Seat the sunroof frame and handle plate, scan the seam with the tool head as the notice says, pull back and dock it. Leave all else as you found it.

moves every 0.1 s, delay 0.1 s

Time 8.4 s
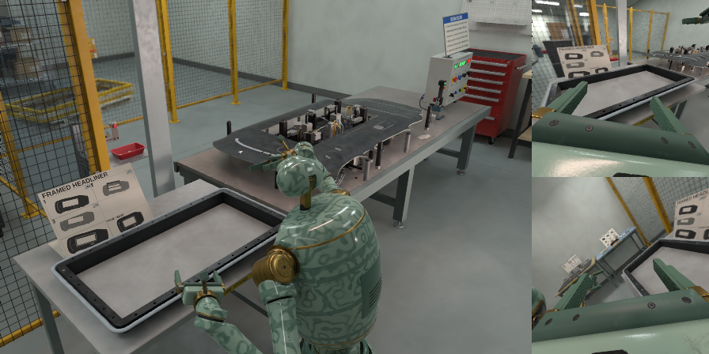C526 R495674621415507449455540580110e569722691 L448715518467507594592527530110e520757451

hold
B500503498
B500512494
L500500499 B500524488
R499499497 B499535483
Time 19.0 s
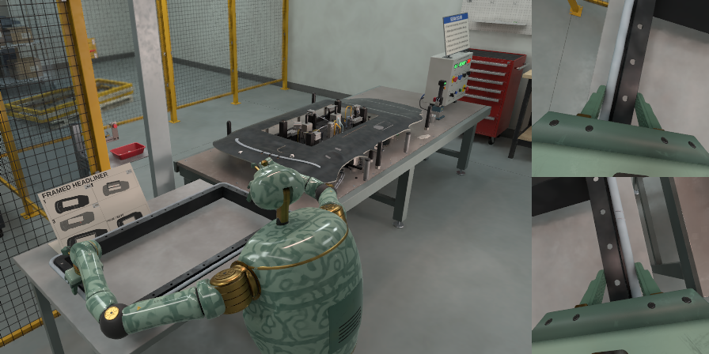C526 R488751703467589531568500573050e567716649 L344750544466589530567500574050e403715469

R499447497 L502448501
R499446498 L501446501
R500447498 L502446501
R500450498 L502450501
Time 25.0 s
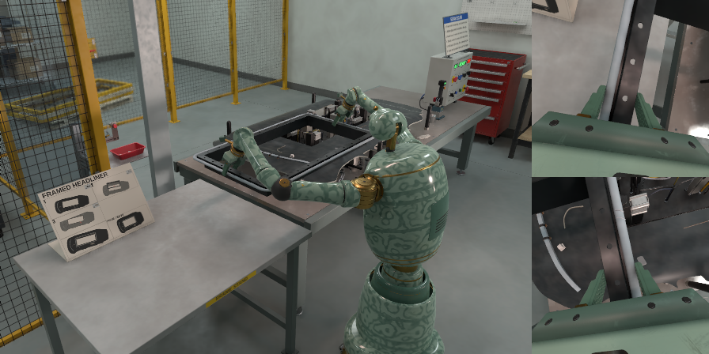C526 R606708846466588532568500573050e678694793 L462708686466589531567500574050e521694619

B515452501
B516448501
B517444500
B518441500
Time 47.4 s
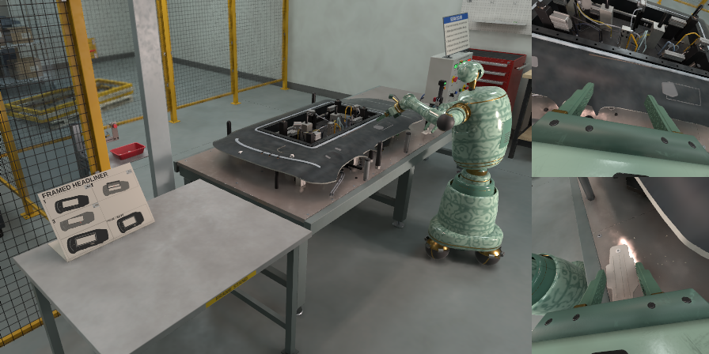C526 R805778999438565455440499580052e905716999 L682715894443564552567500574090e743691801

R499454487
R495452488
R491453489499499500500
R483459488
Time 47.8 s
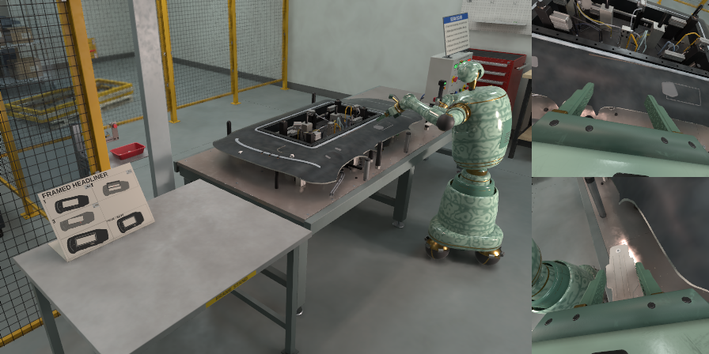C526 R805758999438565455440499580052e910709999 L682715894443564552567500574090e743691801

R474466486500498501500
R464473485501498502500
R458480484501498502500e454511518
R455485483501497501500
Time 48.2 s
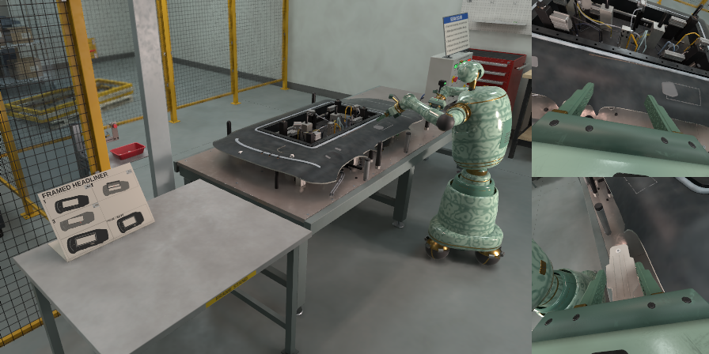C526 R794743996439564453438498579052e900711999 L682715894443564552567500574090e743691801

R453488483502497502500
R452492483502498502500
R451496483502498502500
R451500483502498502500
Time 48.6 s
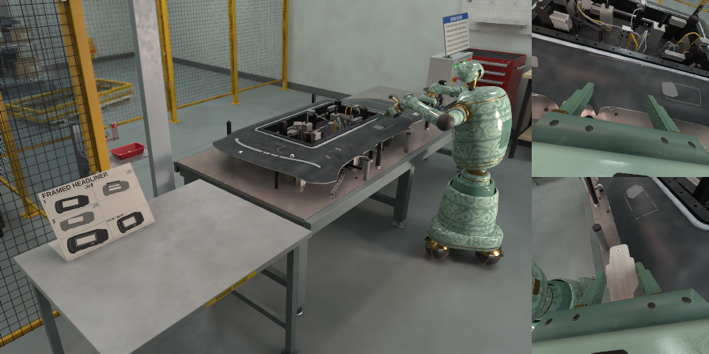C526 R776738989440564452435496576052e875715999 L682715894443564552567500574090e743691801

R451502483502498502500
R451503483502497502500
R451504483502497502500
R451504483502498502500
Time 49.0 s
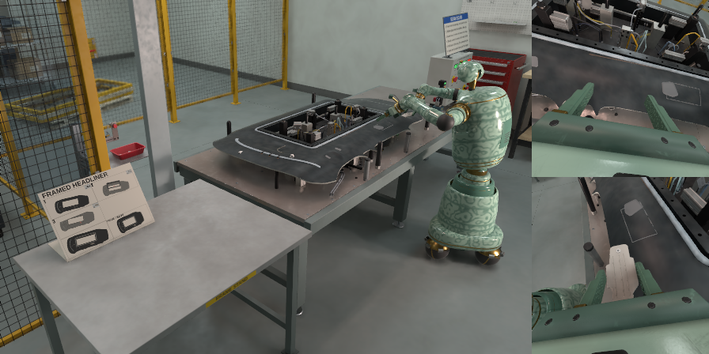C526 R755738982441564451432493573052e851717999 L682715894443564552567500574090e743691801

R451504483502498502500
R451503483502498502500
R452503483502498503500
R457503485502498503500
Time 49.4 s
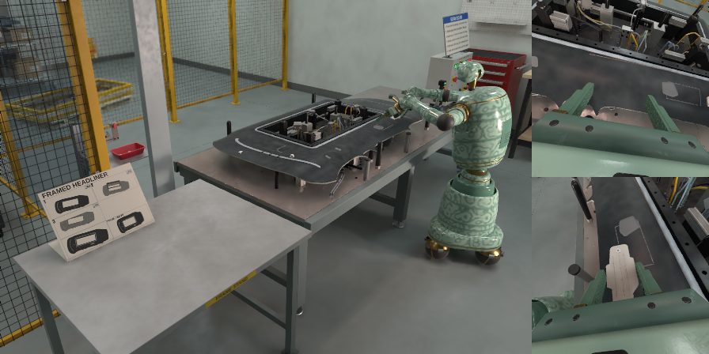C526 R733739974442564450429491570052e830717999 L682715894443564552567500574090e743691801

R464503488502498502500
R475502492
R484502496501500501500
R493501499
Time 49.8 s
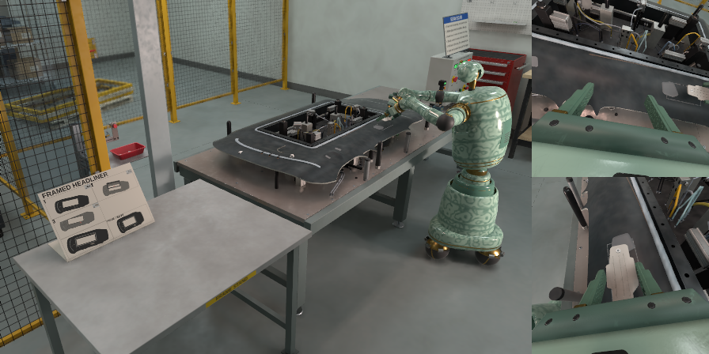C526 R714740968443564449427488567052e816715999 L682716894443564552567500574090e743691801

hold
hold
hold
hold
R498502498
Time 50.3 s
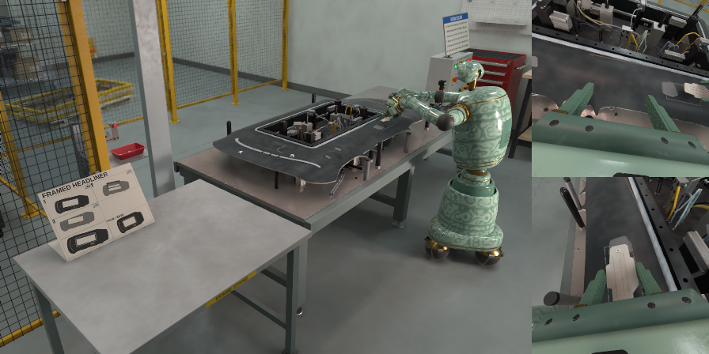C526 R712741967442564449427487567052e814715999 L682716894443564552567500574090e743691801

R496504495
R493506491501499500500
R491509489
R489511487501499499500
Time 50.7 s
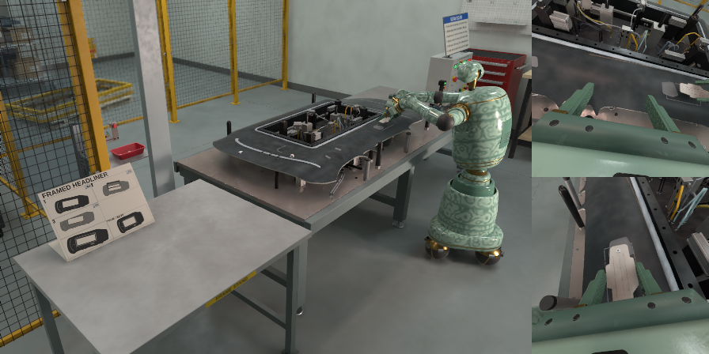C526 R710743965443564449426486566052e812716999 L682715894443564552567500574090e743691801

R489512487
R491511490
R494510494501500500500
R497508498
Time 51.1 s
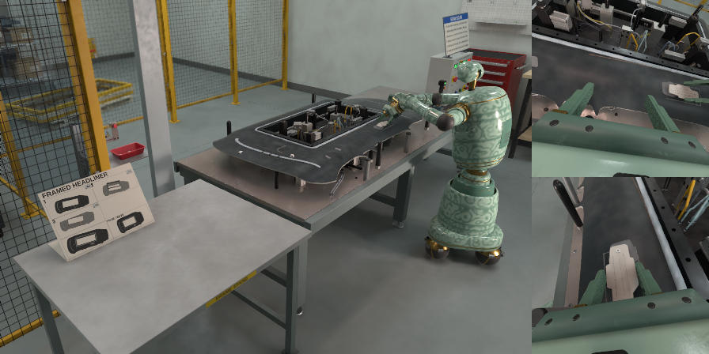C526 R706748960444565449426487566052e807717999 L682716894443564552567500574090e743691801

R499506500
R500503500
R501501499500500500516
R501501500
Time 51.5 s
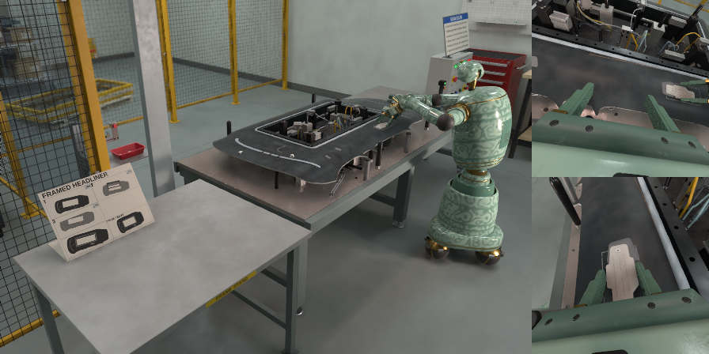C526 R705751959444565449426487565052e807718999 L682715894443564552567500574090e743691801

hold
hold
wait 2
R502494500
R505489502
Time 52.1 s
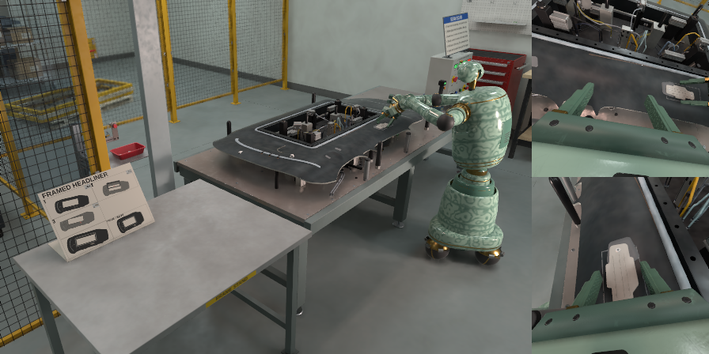C526 R705751960444566450426487565068e807718999 L682716894443564552567500574090e743691801

R511482508500501500500
R517477513500503501500
R524476520499506502500
R529479526499509502500
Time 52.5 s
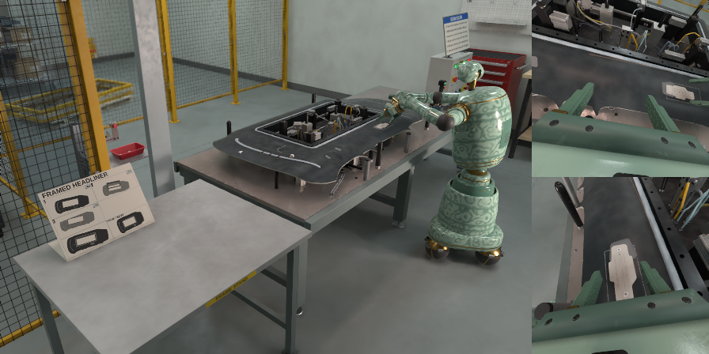C526 R709744963442565451427486567068e811715999 L682716894443564552567500574090e743691801

R533483532499511502500
R535487535499513503500
R536490537499514503500
R536490537499514503500
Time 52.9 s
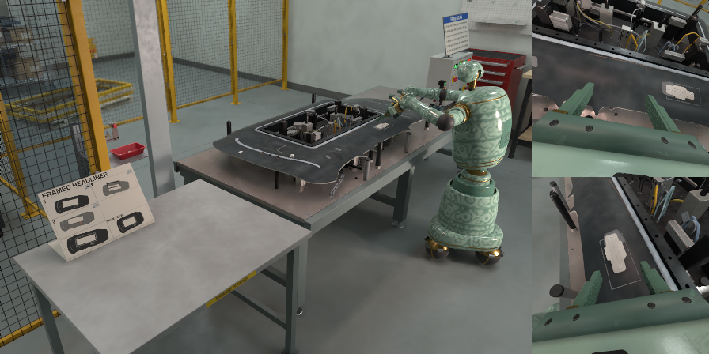C526 R723736976432563461440484578068e827714999 L682716894444564552567499574090e743691801

R536489537499514503500
R537490538499514503500
R537490538499514503500
R537490538499514502500
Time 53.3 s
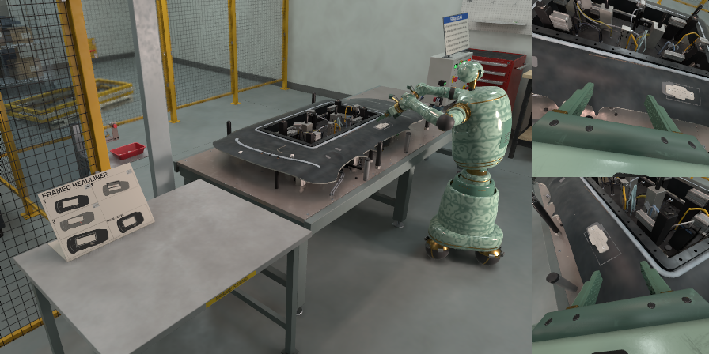C526 R739732993422559476459482590068e848714999 L682716894443564552567499574090e743691801

R537490538499515502500
R537491538499515503500
R537490538499514503500
R538490538500514503500e546492497
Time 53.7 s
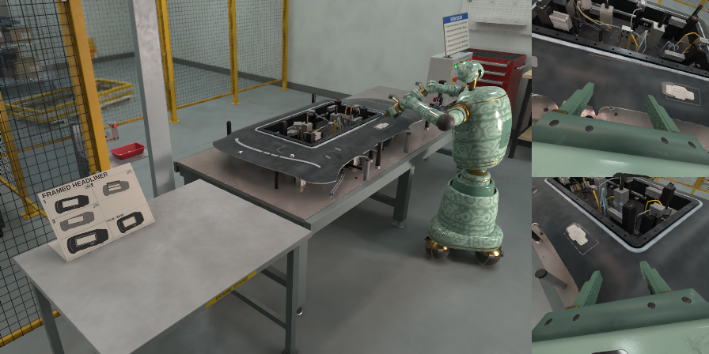C526 R755728999417555494481482597068e869713999 L682715894443564552567500574090e743691801

R539492537500515503500e546491494
R539494537499515503500e545492491
R540496536499514503500e544492488
R541498536500514503500e544490485
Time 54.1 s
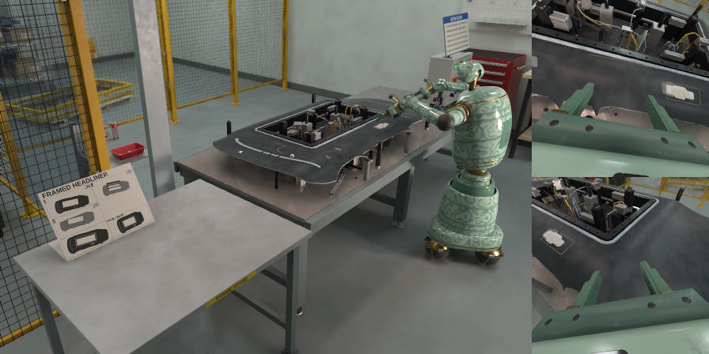C526 R772724999415551512503482598068e889710999 L682715894443564552567500574090e743691801

R541498536500515503500
R542499535499514503500
R542499535499514503500
R542499535499515503500
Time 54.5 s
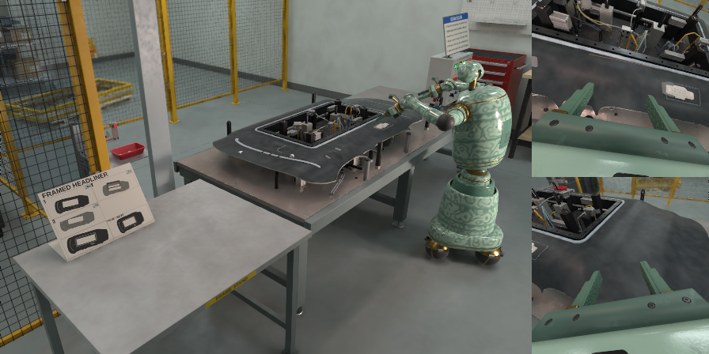C526 R790724999417547530525484595068e908705999 L682715894443564552567500574090e743691801

R542499534500515503500
R543499534500514503500
R543499534499514503500
R543500535499515503500
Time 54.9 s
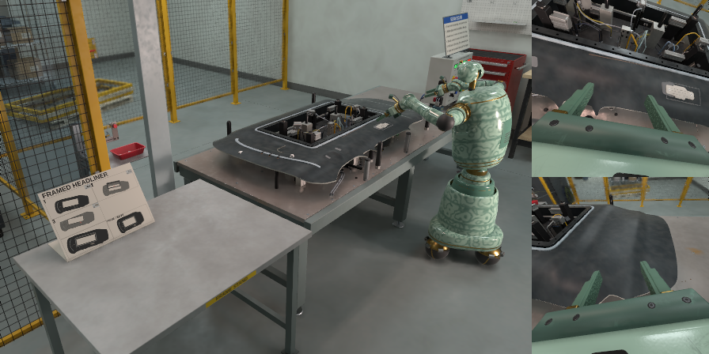C526 R809723999423544547546486588068e921698999 L682715894443564552567500574090e743691801

R543500535500515503500
R543499535500515503500
R543500535499515503500e511499487
R541502535499514503503
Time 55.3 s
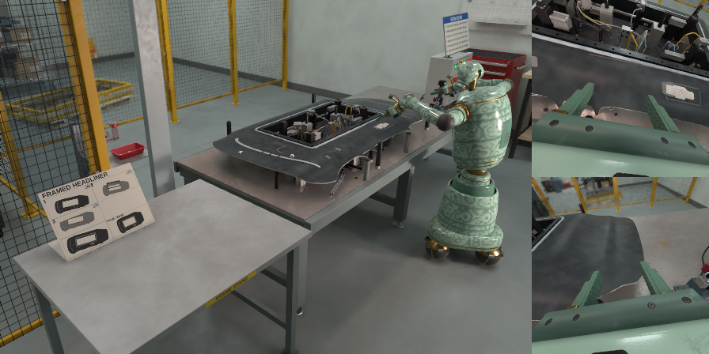C526 R828723999434541563565490575068e928693999 L682715894443564552567500574090e743691801

R539505537500514502500
R537509539500515502503
R535510540500515503500
R534512541499514503503
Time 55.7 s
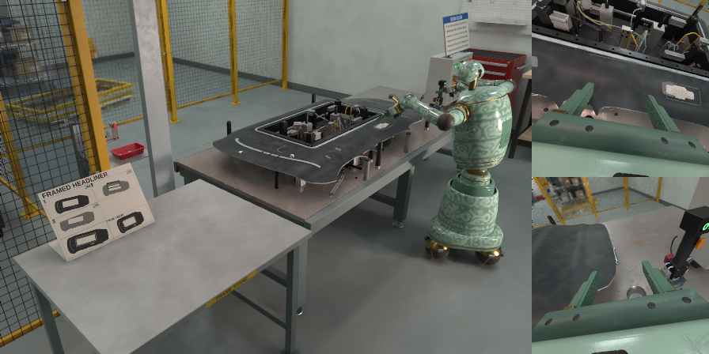C526 R845725999447539575580493560074e930694999 L682716894443564552567500574090e743690801

R533513541499514503500
R532513540500514503503
R528511536500513502500
R523509530500511502500
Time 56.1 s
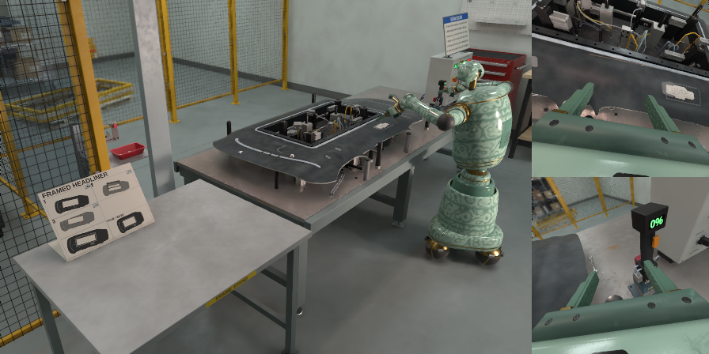C526 R858730999460538583590498544080e927698999 L682715894443564552567500574090e743690801

R516506521500508501500
R510503513500505500500
R505501506
R501500501500501500500
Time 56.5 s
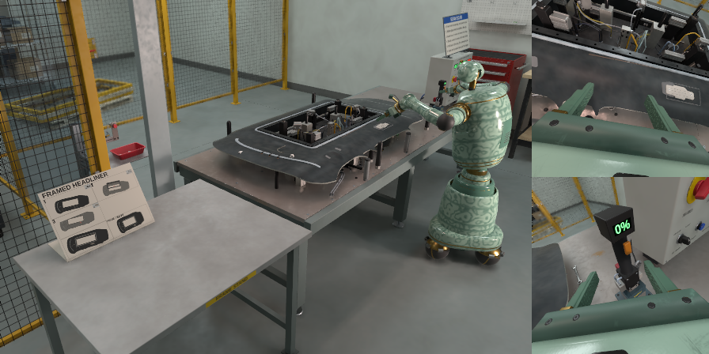C526 R867734999471537588595500531080e924699999 L682715894443564552567500574090e743690801

hold
hold
L501501503500502500500
L502502507500505500500
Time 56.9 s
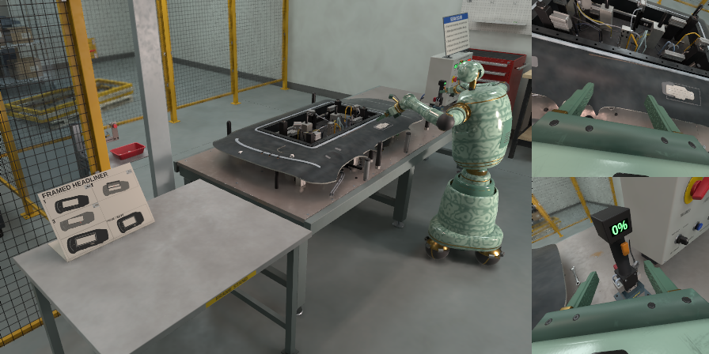C526 R868734999472537589595500530080e924700999 L682715894443564552567500574090e743690801

L504504512500509501500
L506507518500512501497
L507509523500515502500
L507510526501518502500
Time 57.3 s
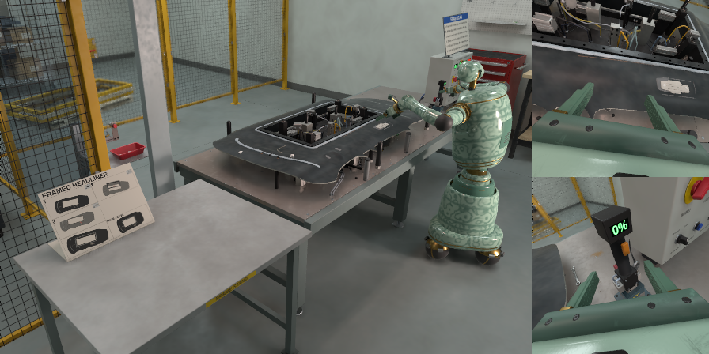C526 R868734999472537589595500530080e924700999 L683717898448564557574500567090e741692802

L508510527501519502500
L509510527500519502500
L509509527500519502500
L508509526500519501500
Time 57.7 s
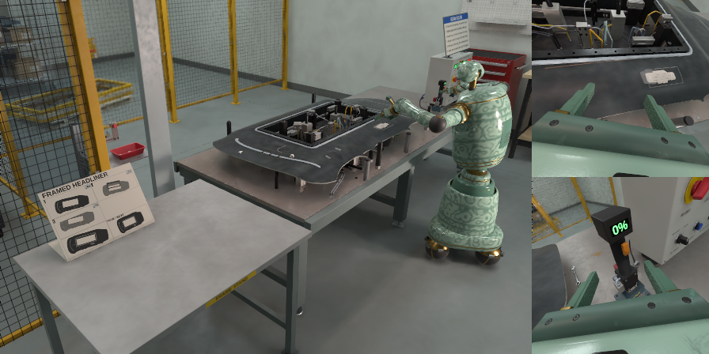C526 R868734999472537589595500530080e924700999 L687722911466563570591503541087e734696807

L509510526501518501500
L509510526501518502497
L509510525500519502500
L509510525500519502500
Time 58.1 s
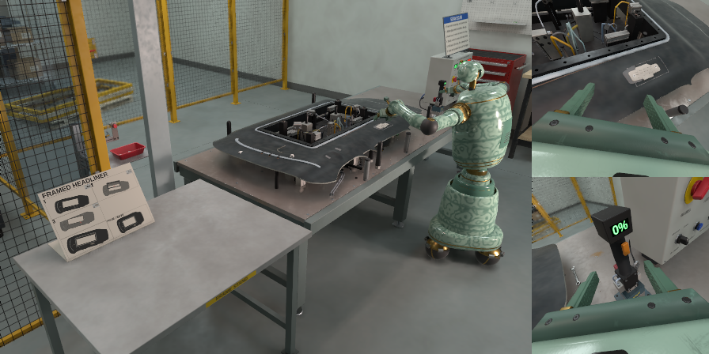C526 R868734999472537589595500530080e924700999 L690726922483562577598505518087e726702815

L509511525500519502500
L509510525500518502500
L508510525500518502500
L509510524500519502497
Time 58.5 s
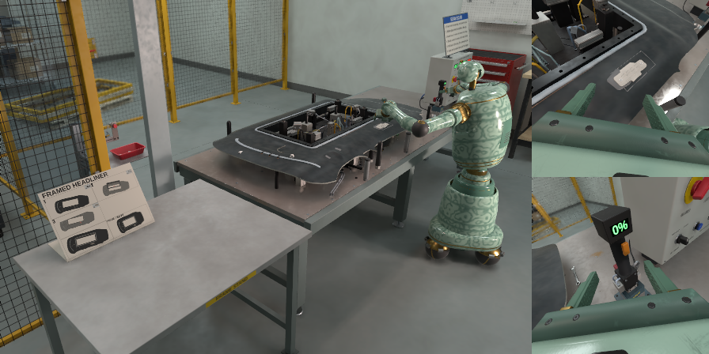C526 R868734999472537589595500530080e924700999 L694731933504562578599508489084e719709826

L509510524501519502500
L508510524500518502500
L508511524500518502500
L508510523500518502500
